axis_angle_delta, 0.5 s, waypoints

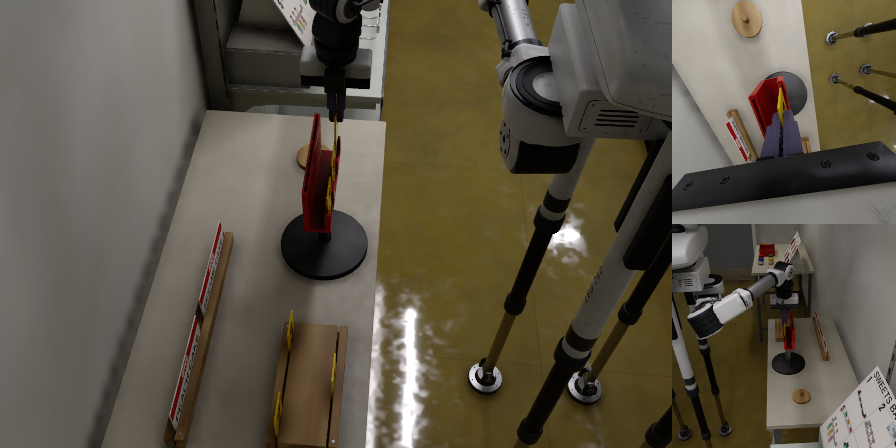R 560 -102 1045, -1 1 -100, -100 2 1, 2. Base. Camera 508 808 1845, 4 -64 -77, -100 -6 1

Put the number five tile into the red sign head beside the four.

position: -0.1 0.0 -1.0; rotation: -0.17 -0.86 -0.48 0.1; gripper: 0.0
base: 0.0 0.0 0.0
